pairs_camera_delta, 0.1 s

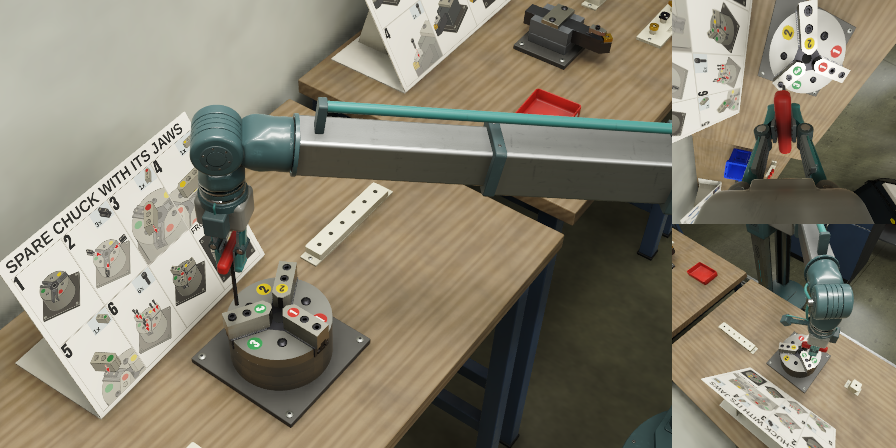R -153 50 1527, 1 70 72, 97 17 -18, 14. Base. Camera 1390, -1 -70 -72

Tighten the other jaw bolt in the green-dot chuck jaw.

position x=-3 y=+1 z=-1 rotation rx=-0.2 ry=-25.4 rz=-26.2 grip=-14
